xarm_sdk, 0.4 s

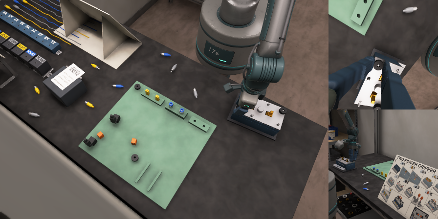R 446 202 87, -13 -4 -99, -97 -22 14, 23. Base. Camera 948 195 810, -41 -27 -87, -53 85 -1
arm.set_servo_cartesian([445.9, 202.0, 87.1, 172.0, -0.3, -77.2])
arm.set_gripper_position(219)
base.move(0.0, 0.0, 0.0)

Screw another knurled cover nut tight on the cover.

arm.set_servo_cartesian([444.6, 207.8, 87.8, 172.4, -0.2, -105.3])
arm.set_gripper_position(0)
base.move(-0.1, 0.0, 0.0)
